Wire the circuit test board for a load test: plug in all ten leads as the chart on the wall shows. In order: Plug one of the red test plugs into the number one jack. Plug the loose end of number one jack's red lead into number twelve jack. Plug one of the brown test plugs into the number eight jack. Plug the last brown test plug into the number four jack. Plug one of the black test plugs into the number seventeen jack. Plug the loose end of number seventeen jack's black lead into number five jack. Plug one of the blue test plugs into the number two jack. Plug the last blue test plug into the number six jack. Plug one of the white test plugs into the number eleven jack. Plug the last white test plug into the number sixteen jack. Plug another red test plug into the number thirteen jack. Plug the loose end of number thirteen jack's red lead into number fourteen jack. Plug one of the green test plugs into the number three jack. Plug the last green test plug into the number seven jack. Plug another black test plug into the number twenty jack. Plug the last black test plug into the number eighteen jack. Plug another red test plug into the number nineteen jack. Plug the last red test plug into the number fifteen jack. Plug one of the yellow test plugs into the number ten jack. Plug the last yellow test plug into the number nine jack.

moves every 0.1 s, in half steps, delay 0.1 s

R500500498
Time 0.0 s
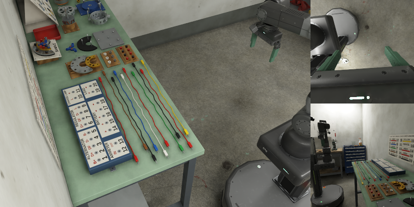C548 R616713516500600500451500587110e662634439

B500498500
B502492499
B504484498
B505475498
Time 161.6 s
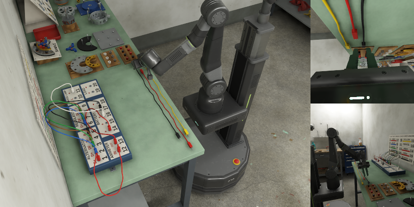C548 R474775573468571563411500454019e563678544

R476514538500496500500
R475522546500494500500
R477530540500494500500
R486532526
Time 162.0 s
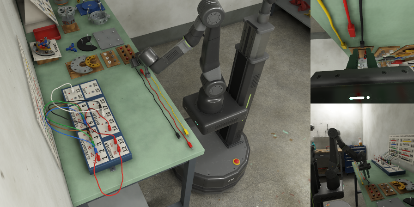C548 R469779581466571562412500452019e556679545

R492526512
R498516504
R500508500
R502504501
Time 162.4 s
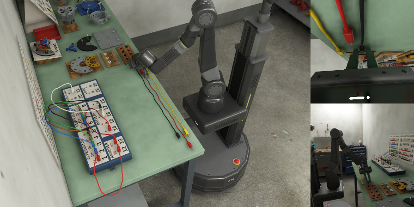C548 R467784584465571562413500451019e552680545

hold
hold
R502500501500500500481
hold
hold
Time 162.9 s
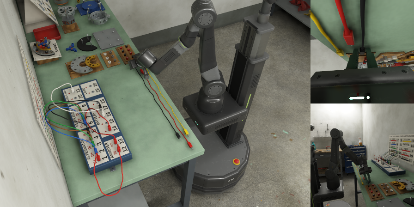C548 R467785584465571562413500451019e552680545

hold
hold
hold
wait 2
R496464494
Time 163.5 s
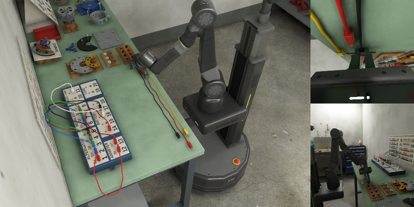C548 R467785584465571562413500451011e552680545

R490428489497502501500
R476412471484512506500
R459416455472522509500
R451430449462528511500
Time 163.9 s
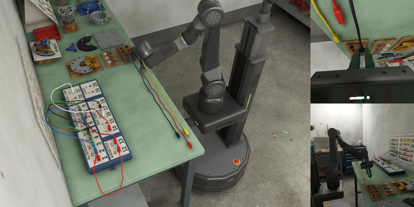C548 R462768578467576556409491459011e560678544

R452444452458532514500
R454450452456534515500
R455452453456534515500
R454452457456534515500
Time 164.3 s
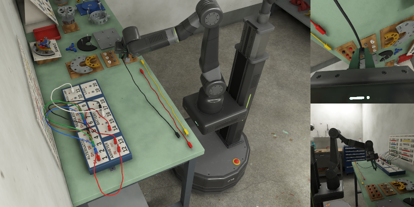C548 R451756568470588537405472489011e557679544

R452454456456534515500
R452460456456534515500
R452464456456532515500
R452472456456532515500
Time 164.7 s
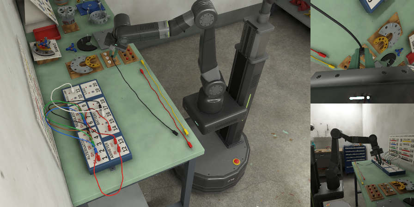C548 R440747558467593514410464525011e551680544

R453478454456534515500
R453484454456534515500
R453488454456532515500
R455492455456532515500
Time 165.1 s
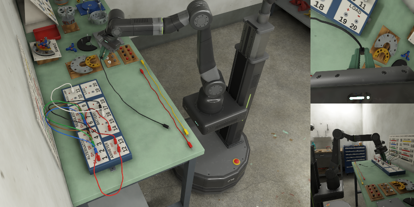C548 R429744548457590492424469558011e546681544

R455494455456534515500
R456500458456534515500
R457510459456532515500
R464536464458532516500
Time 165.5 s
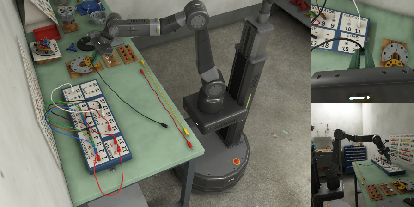C548 R419744538444579476445486583011e543682544

R470564469461530513500
R482584481474520508500
R494592493489508504500
R503574499
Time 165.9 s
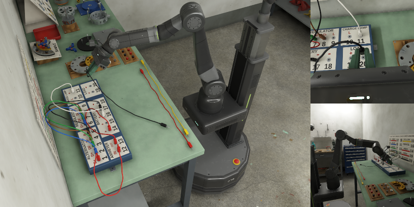C548 R414761534434570471460500591011e538684543

R504550500
R504526500
R503514499
R500508500
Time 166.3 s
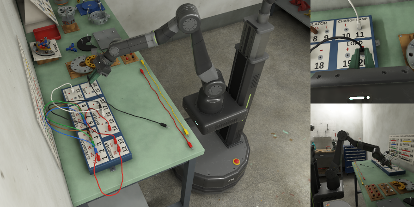C548 R414769534434569471459500591011e535685543

R500508500
R502506501
hold
hold
R500508500
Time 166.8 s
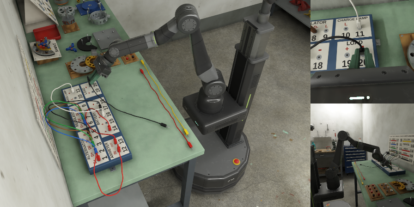C548 R414770534434569470459500591011e535685543

R500514500
R498516499501500498500
R498518499
R496522498503500497500
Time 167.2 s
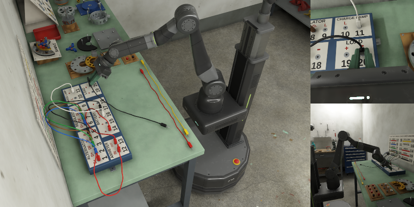C548 R414772534435570470459501591011e533686543

R496524498
R496522498
hold
hold
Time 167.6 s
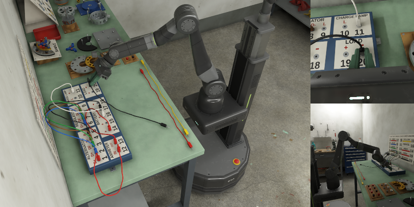C548 R414773534434570471459500591011e533686543

R500512500501500498500
R502502501500500500510
R502500501500500500508
hold
hold
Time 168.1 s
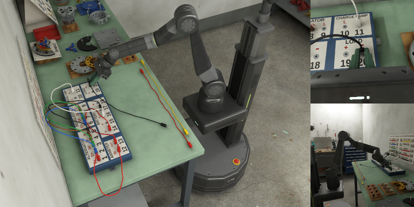C548 R414773534434569471459500591011e534686543

hold
hold
R506492501
R523472508
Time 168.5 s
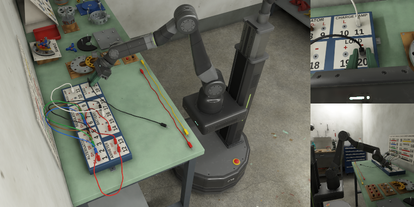C548 R414773534434570471459500591019e534685543

R543448517
R562428517500502496500
R575424510499504488500
R583434492499510473500
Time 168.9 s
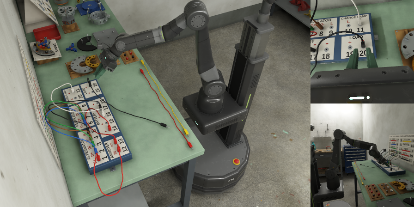C548 R426759537437572471461502592019e549680545

R583452472499518458500
R577470456500522452500
R572484447499522449500
R568492443499520449500
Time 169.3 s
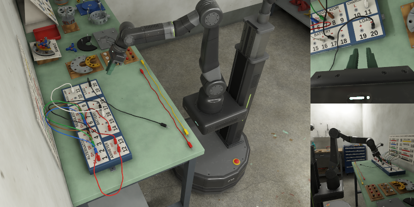C548 R444751529460589478478513597019e557679543

R567494440499520449500
R566496438499522449500
R566498438497522448500
R566504438497520448500
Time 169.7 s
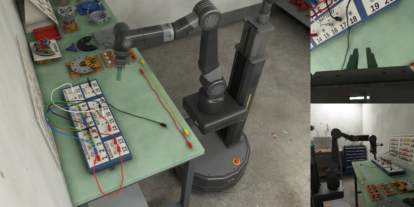C548 R458750516493598481500519598019e553680539

R563508439498520446500
R561512438498520446500
R561518440497520448500
R560524442499520449500
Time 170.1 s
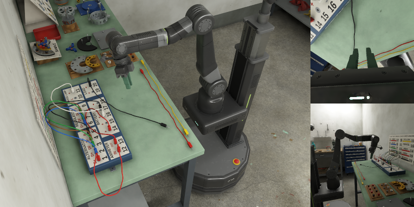C548 R471753503527594479522516596019e545682534

R559530443499522449500
R557538442497522448500
R558544445496520450500
R557556447498516462500
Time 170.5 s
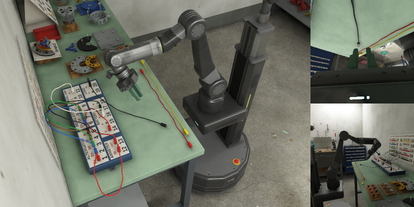C548 R484761491556578471541504591019e537686530

R553566452498510475500
R539562467
R523550484499502497500
R511528496
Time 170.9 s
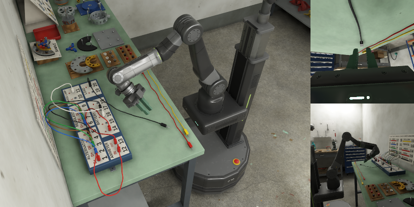C548 R492774483563571468545500589019e534687526

R504510500
R502500501
hold
R505498498
R526504486
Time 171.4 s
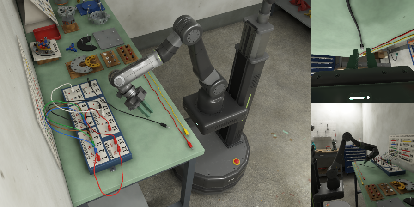C548 R492775483563571468545500589019e534688526

R552508473500502500500
R564516466500504500500
R563524467500504500500
R543532478
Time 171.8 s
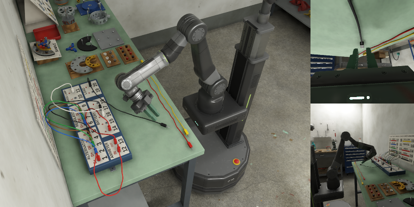C548 R503778477563571467547500588019e540685525

R522532490
R506524496
R502512501
hold
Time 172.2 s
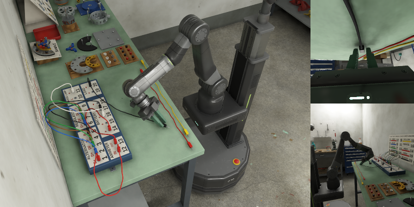C548 R508784474562571467547500588019e540686523

hold
R502498501500500500481
hold
hold
hold
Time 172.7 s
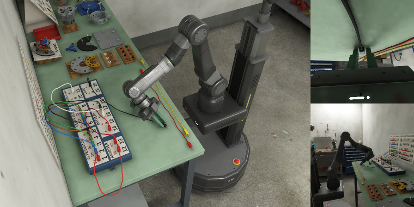C548 R508785474563571467547500588018e540686523

hold
hold
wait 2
R494464504
R483428508500500504500
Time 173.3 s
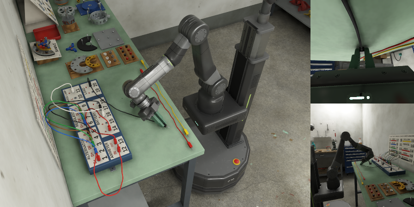C548 R507782474563570467547500588011e541685524

R460412519500494515500
R438412531500486529500
R424422536501482542500
R423434533502478549500
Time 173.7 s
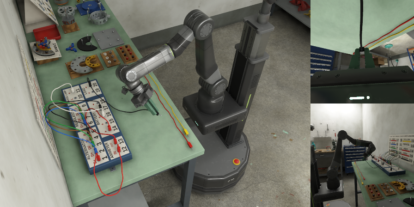C548 R494763480549582471539509592011e547682529

R423440533503476552500
R423442533504478554500
R424444536503478556500
R424448536501476555500
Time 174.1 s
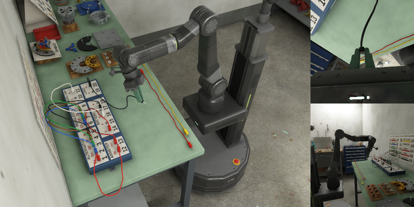C548 R477750488517596479517518597011e553680533

R422456537502476554500
R421464539502476554500
R420474540503476556500
R420482540503478556500
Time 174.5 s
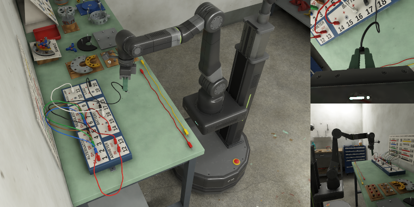C548 R460742496481596480491518598011e559679537

R420488540502478554500
R420494540502476554500
R418502540501476555500
R419516533502478554500
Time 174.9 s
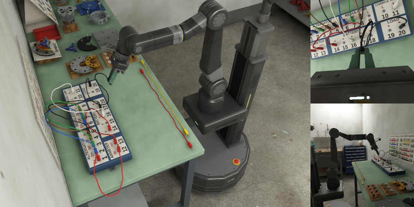C548 R442740505449582475468509594011e561678540

R427552511501484540500
R441588490502490525500
R461604484500496513500
R479602488
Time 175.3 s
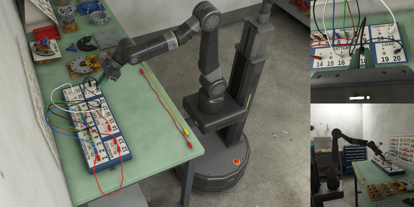C548 R429756505435570471459500591011e552680537

R492580494
R499554497
R503528499
R502514501
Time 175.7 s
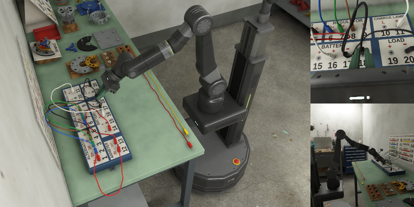C548 R427769504434570471459500591011e545682535

R502510501
R502508501
R500504500
R500502500
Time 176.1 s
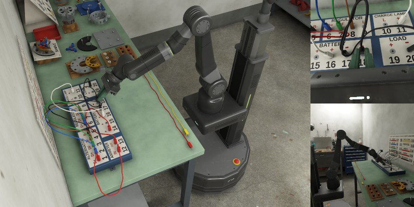C548 R427770504434570471459500591011e545682534

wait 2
R500508500501500498500
R500516500
R498520499
R498518499501500498500
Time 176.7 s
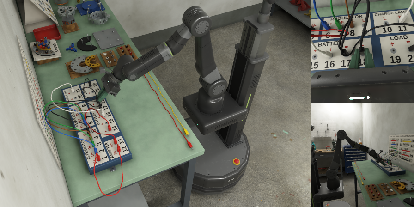C548 R427772504435570471459500591011e543683534

R496524498
R496526498
R496522498
hold
